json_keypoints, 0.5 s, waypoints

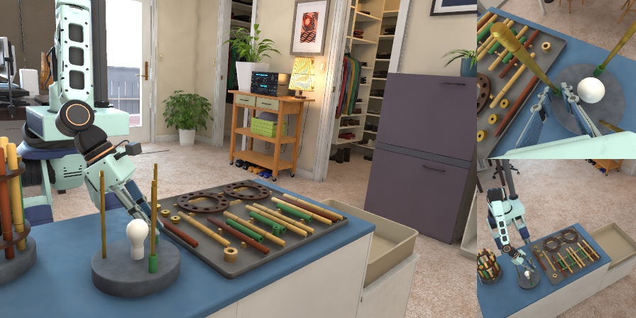R 593 -14 779, 39 42 -82, 72 -69 -1, 24. Base. Camera 1232 -363 1131, -71 66 -25, 67 74 7
{"arm": {"points": [545.8, -65.2, 876.4, 577.2, 1.0, 778.8, 609.1, -29.5, 778.4]}, "base": [0.0, 0.0, 0.000]}

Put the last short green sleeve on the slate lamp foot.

{"arm": {"points": [544.8, -64.6, 1024.5, 576.2, 1.6, 926.9, 608.1, -28.9, 926.5]}, "base": [-0.2, -0.1, 0.000]}
